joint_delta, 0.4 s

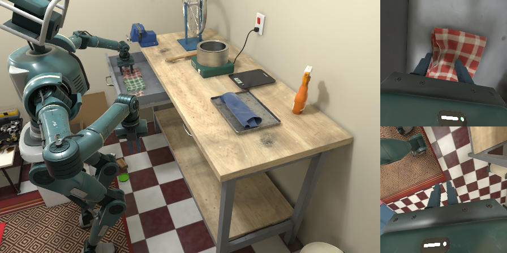R joints 116 87 -117 140 -91 88 -28, 283 -314 922, 0 0 -100, 98 -18 0, 16. L joints 61 70 -88 49 -95 60 -107, 402 692 752, 0 24 -97, 100 0 0, 58. Torso joints 360. Base. Camera 214 -1145 1647, 26 75 -61, 94 -34 -1

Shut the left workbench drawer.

L501501501500501501498512 B500500500
